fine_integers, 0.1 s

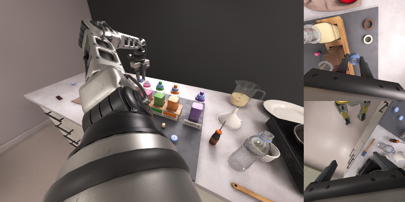R 340 -71 380, 0 0 -100, 0 100 0, 110. L 177 725 158, 0 0 -100, 90 43 0, 31. Base. Head 74 37. Camera 64 84 462, 22 77 -60, 96 -28 0
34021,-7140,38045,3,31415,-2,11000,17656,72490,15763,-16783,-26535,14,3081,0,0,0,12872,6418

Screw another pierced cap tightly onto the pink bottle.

34019,-7147,38053,2,31414,10,11000,17991,69352,20002,-14543,-27863,-4,0,-2,2,-2,12848,6415
